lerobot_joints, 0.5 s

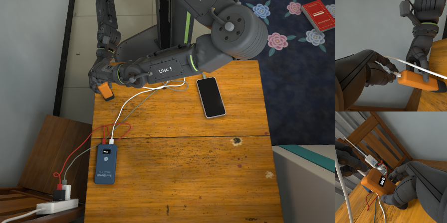R joints 11 -2 -69 91 -37 -31 139, 359 264 723, 9 98 -19, 98 -12 -15, 30, tips 13 18 105, 20 59 105, 5 61 106, -8 36 47, -19 35 42. L joints 20 106 -59 135 37 7 5, 360 278 798, 47 -10 -87, -36 89 -29, 0, tips 12 -41 103, 22 -50 107, 3 -38 103, -8 -35 47, -18 -35 43. Torso joints 593. Base. Camera 364 714 1551, -17 -29 -94, -85 53 0
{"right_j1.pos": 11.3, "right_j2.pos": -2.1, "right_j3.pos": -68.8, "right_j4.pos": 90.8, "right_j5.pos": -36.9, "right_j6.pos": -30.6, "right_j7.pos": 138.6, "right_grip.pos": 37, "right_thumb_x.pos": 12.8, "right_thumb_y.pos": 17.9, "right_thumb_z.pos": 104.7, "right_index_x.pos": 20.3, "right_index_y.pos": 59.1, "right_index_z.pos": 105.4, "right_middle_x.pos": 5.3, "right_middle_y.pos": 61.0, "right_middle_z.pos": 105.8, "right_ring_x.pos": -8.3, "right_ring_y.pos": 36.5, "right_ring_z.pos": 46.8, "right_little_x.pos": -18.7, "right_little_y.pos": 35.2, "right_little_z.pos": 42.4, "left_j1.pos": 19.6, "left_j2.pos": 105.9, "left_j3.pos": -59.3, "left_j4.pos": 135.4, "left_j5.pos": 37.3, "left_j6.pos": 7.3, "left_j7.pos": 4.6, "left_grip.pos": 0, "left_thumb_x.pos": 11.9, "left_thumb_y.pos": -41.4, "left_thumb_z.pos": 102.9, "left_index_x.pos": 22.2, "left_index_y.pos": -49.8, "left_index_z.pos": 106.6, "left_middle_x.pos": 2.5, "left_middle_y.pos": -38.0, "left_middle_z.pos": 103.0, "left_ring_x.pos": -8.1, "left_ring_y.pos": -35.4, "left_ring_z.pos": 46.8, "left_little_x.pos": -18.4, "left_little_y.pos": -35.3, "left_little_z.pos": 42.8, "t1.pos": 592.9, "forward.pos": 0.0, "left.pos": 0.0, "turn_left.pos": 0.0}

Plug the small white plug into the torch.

{"right_j1.pos": 11.4, "right_j2.pos": -2.0, "right_j3.pos": -68.9, "right_j4.pos": 90.8, "right_j5.pos": -36.5, "right_j6.pos": -30.7, "right_j7.pos": 138.6, "right_grip.pos": 18, "right_thumb_x.pos": 15.9, "right_thumb_y.pos": 44.8, "right_thumb_z.pos": 95.7, "right_index_x.pos": 19.1, "right_index_y.pos": 47.2, "right_index_z.pos": 102.4, "right_middle_x.pos": 4.2, "right_middle_y.pos": 45.2, "right_middle_z.pos": 99.8, "right_ring_x.pos": -9.1, "right_ring_y.pos": 35.7, "right_ring_z.pos": 46.7, "right_little_x.pos": -17.8, "right_little_y.pos": 35.2, "right_little_z.pos": 43.3, "left_j1.pos": 16.7, "left_j2.pos": 105.2, "left_j3.pos": -59.3, "left_j4.pos": 131.6, "left_j5.pos": 36.8, "left_j6.pos": 15.6, "left_j7.pos": 7.4, "left_grip.pos": 0, "left_thumb_x.pos": 14.8, "left_thumb_y.pos": -57.0, "left_thumb_z.pos": 95.3, "left_index_x.pos": 17.8, "left_index_y.pos": -35.6, "left_index_z.pos": 101.1, "left_middle_x.pos": 4.0, "left_middle_y.pos": -33.4, "left_middle_z.pos": 100.4, "left_ring_x.pos": -8.2, "left_ring_y.pos": -35.0, "left_ring_z.pos": 47.7, "left_little_x.pos": -18.1, "left_little_y.pos": -35.1, "left_little_z.pos": 43.0, "t1.pos": 592.6, "forward.pos": 0.0, "left.pos": 0.0, "turn_left.pos": 0.0}
